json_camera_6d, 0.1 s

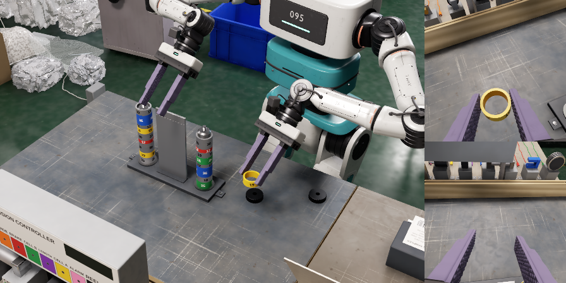R -160 -96 1582, -50 87 3, -72 -43 55, 63. L 105 91 1546, -52 85 5, -68 -45 57, 46. Base. Camera 1187, 1 -79 -62
{"right": {"position": [-0.160, -0.096, 1.582], "rotation": [-0.491, -0.250, -0.835, -0.716, -0.429, 0.550], "gripper": 0.063}, "left": {"position": [0.105, 0.091, 1.546], "rotation": [-0.510, -0.266, -0.818, -0.683, -0.452, 0.574], "gripper": 0.046}, "base": [0.000, 0.000, 0.000]}

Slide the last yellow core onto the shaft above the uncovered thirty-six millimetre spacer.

{"right": {"position": [-0.160, -0.097, 1.582], "rotation": [-0.491, -0.249, -0.835, -0.717, -0.429, 0.550], "gripper": 0.062}, "left": {"position": [0.078, 0.045, 1.546], "rotation": [-0.558, -0.301, -0.773, -0.603, -0.493, 0.627], "gripper": 0.040}, "base": [0.000, 0.000, -0.001]}
